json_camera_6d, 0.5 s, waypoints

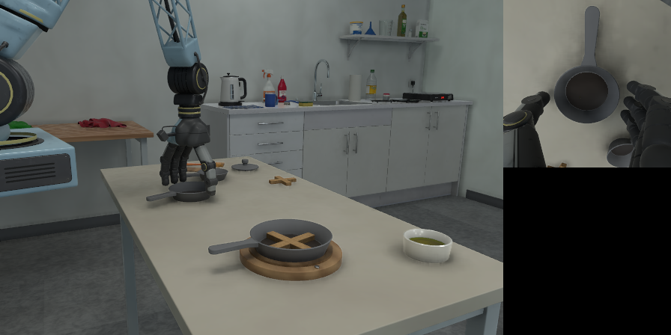R -165 38 1149, 0 97 22, -72 -16 68, 136, tips 0 -80 176, 30 78 178, 0 79 178, -30 79 178. Camera 336, 1 -98 -22
{"arm": {"position": [-0.165, 0.038, 1.149], "rotation": [-0.696, 0.159, -0.700, -0.718, -0.158, 0.678], "gripper": 0.136, "thumb": [0.000, -0.080, 0.176], "index": [0.030, 0.078, 0.178], "middle": [0.000, 0.079, 0.178], "ring": [-0.030, 0.079, 0.178]}}

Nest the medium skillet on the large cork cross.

{"arm": {"position": [-0.165, 0.047, 1.151], "rotation": [-0.696, 0.161, -0.700, -0.718, -0.157, 0.678], "gripper": 0.125, "thumb": [0.000, -0.077, 0.177], "index": [0.030, 0.076, 0.178], "middle": [0.000, 0.075, 0.178], "ring": [-0.030, 0.076, 0.178]}}
